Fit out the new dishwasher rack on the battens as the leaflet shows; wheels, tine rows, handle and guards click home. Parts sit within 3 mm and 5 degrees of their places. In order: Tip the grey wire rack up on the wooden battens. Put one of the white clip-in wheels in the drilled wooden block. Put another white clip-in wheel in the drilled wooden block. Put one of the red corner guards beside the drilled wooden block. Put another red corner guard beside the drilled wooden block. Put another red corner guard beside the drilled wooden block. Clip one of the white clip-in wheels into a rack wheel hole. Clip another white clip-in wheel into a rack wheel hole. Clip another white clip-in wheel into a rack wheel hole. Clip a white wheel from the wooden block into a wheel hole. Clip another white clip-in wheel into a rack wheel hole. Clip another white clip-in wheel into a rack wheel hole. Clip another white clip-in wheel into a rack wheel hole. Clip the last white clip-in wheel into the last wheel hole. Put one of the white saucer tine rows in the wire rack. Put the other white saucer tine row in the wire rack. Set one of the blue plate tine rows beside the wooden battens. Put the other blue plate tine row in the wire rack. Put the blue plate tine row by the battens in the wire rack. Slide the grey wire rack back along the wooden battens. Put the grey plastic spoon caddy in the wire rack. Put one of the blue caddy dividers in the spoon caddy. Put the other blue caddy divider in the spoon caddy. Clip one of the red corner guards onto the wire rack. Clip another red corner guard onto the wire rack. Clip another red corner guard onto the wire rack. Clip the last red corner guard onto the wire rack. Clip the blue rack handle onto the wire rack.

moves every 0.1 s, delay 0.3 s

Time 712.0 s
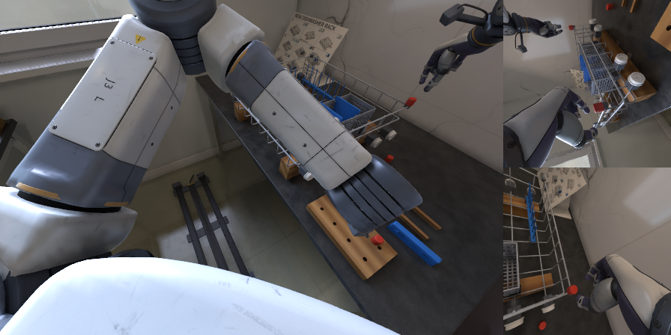C551 R632564383503600496528503596019t515523625i515571626m506543574r490540566l479539560e611542286 L529572325446551566425506434019t515477624i515430625m507456574r490460566l478461560e477515324

L510504508e503511504
L508507507e504510503
L505509504e503512504
L502509502
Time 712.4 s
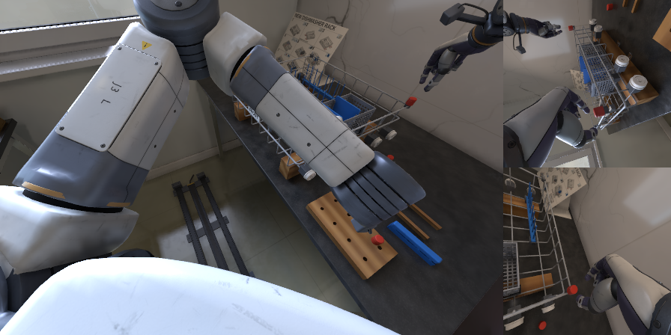C551 R632564383503600496528503596019t515523625i515571626m506543574r490540566l479539560e611542286 L532573327446551566425506434019t515477624i515430625m507456574r490460566l478461560e478518325

L500510500
L500509500
L501506500
L501503500
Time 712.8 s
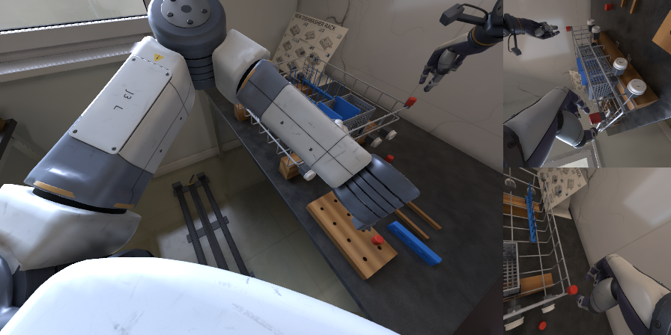C551 R632564383503600496528503596019t515523625i515571626m506543574r490540566l479539560e611542286 L534576329446551566425506434019t515477624i515430625m507456574r490460566l478461560e479522326

hold
hold
Lt500495500i499505500
hold
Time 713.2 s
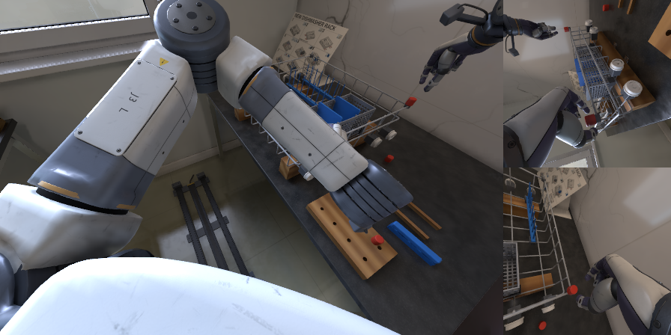C551 R632564383503600496528503596019t515523625i515571626m506543574r490540566l479539560e611542286 L534579329446551566425506434019t515477624i515430625m507456574r490460566l478461560e480524326

Li500505500
Lt501496500i501506500
Lt500497500i501506500
Lt500497500i500506500
Lt500499500i500504499
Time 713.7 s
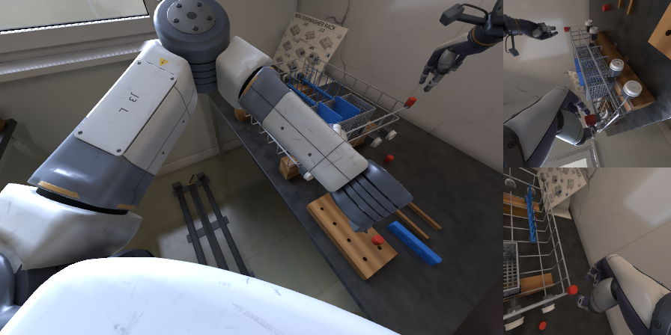C551 R632564383503600496528503596019t515523625i515571626m506543574r490540566l479539560e611542286 L534579329446551566425506434012t515473624i515435626m507456574r490460566l478461560e480524326

Lt501492498i502510497m500500498r500500498l500499499
Lt502486496i503515494m500500497r500500497l501500497
Lt502483495i503517494m500500497l501499497
Lt501483495i502518494m500500497r500500497
Lm500500497r500500497l501499498
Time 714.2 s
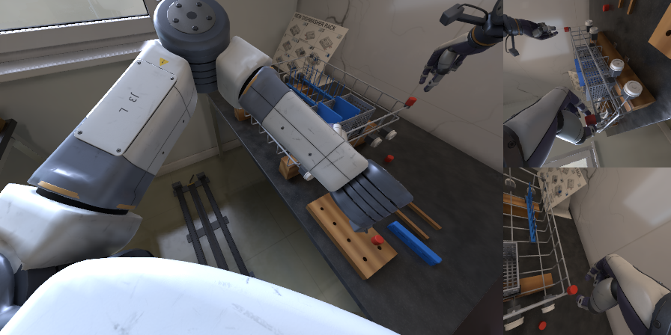C551 R632564383503600496528503596019t515523625i515571626m506543574r490540566l479539560e611542285 L534579329446551566425506434008t515471624i516439626m507456573r490460565l478461559e480524326

Lm500500497l500500498
L499499499m500500497r500500497l500500498
L499497499
L499497500t502484495i503518493m500500497r500499497l500499498
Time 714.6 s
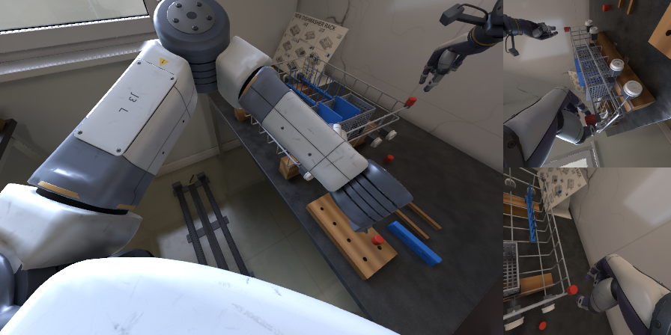C551 R632564383503600496528503596019t515523625i515571626m506543574r490540566l479539560e611542286 L534579329446551566425506434007t515470624i515439626m507456569r490460561l479460556e480524326

L499497500
Lm500500497r500499498l500499498
hold
hold
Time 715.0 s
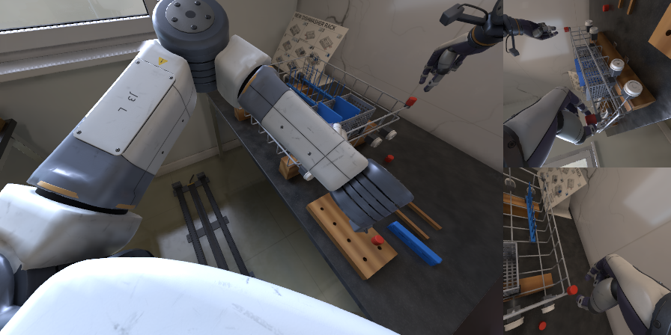C551 R632564383503600496528503596019t515523625i515571626m506543574r490540566l479539560e611542285 L534578329446552566425505434007t516470624i515439626m507456566r490459558l478459553e479523326

R502501493501500501500t499496500i500503500 Lt500492498i502509497
R506503485501500503500 Lt499500500i500501500m500500501l500500501
R513506472502500506500t500497500 Lt500502500i500498500
R515510465503500508500 Lt500504500i499496500
R514518464503500509500 L500500499t499508500i499491499m500500502r500500502l500500501
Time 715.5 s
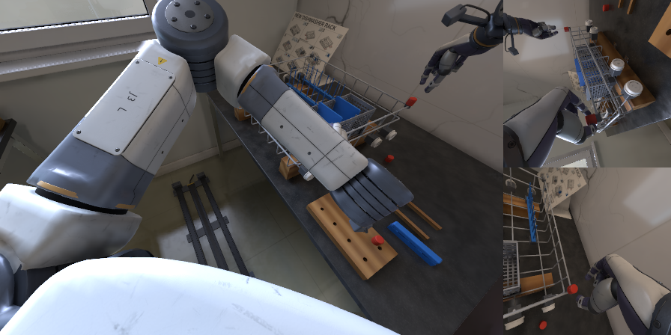C551 R632564382502600497528503596020t515522625i515572626m506543574r490540566l479539560e612543284 L534578328446552566425505434007t516470624i516439626m507456564r490459557l478459552e480523326

R509525468503500509500 Li499490499l501501504
R502535477503500510500 L500500500t499503500i500495500m500503505r500501506l500501503
R495542487504500510500 L500496501m499501507r500500504l501502505
R491548492504500510500 L500490501r500500502
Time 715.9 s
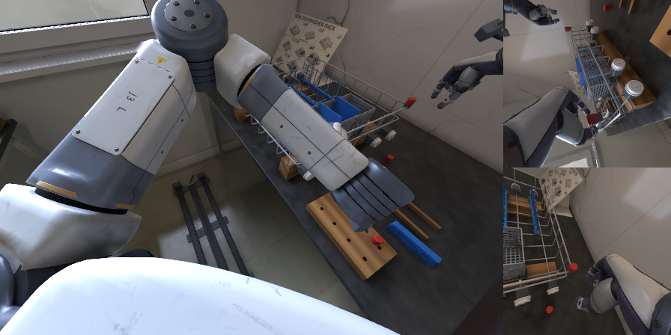C551 R638569370492600500528502596024t515519625i515574626m506544574r490540566l479539560e625552271 L534578329446551567425506434014t516474624i515434626m507456565r490459558l478459553e479523326

R490549494503500510500e506523480 L500484500i500501500m500499504r500500502
R491546495503500509500 L500479499r500501503l500500501
R492543495503499507500 L500476500r500500502l500500501
R495536496502500505500 L500480500m500499501r500500502e494484495
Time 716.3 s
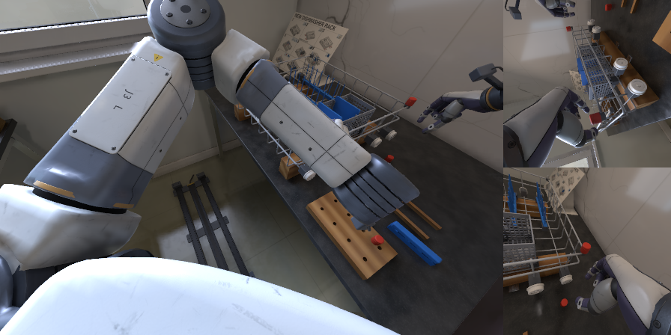C551 R636586362478597506528500596024t515519625i515574626m506544574r490540566l479539560e632564258 L534576329446551566425506434020t515478624i515428626m506457572r490459563l479461558e479522326

R498528499 L500487500e497483493
R499519500500500501500 L500493500
R499512500
R500505500
